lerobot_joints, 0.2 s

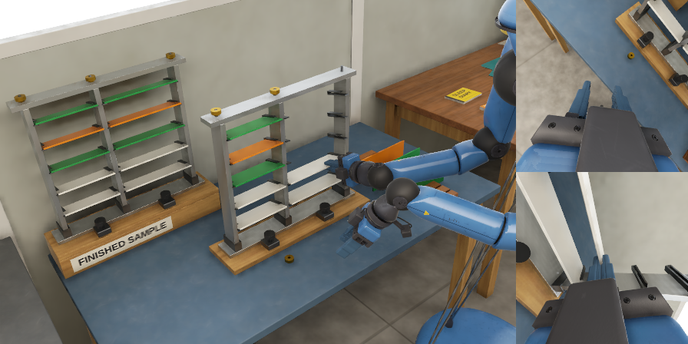R joints -28 1 81 -77 -57 0, 579 -157 187, 84 -48 -25, 22 -13 97, 4. L joints 3 -24 129 0 -69 7, 413 233 204, 59 3 -81, 15 -99 7, 42. Torso joints 679. Base. Camera 117 1239 1074, 39 -76 -52, -90 -42 -7
{"right_j1.pos": -28.0, "right_j2.pos": 1.2, "right_j3.pos": 81.4, "right_j4.pos": -77.3, "right_j5.pos": -57.3, "right_j6.pos": -0.4, "right_grip.pos": 5, "left_j1.pos": 2.9, "left_j2.pos": -24.0, "left_j3.pos": 129.3, "left_j4.pos": 0.0, "left_j5.pos": -69.2, "left_j6.pos": 7.0, "left_grip.pos": 45, "t1.pos": 679.2, "forward.pos": 0.0, "left.pos": 0.0, "turn_left.pos": 0.0}

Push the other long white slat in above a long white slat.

{"right_j1.pos": -27.9, "right_j2.pos": 1.1, "right_j3.pos": 81.5, "right_j4.pos": -77.3, "right_j5.pos": -57.2, "right_j6.pos": -0.4, "right_grip.pos": 22, "left_j1.pos": 2.8, "left_j2.pos": -24.0, "left_j3.pos": 129.3, "left_j4.pos": -0.1, "left_j5.pos": -69.3, "left_j6.pos": 7.1, "left_grip.pos": 45, "t1.pos": 679.1, "forward.pos": 0.1, "left.pos": -0.2, "turn_left.pos": 0.0}
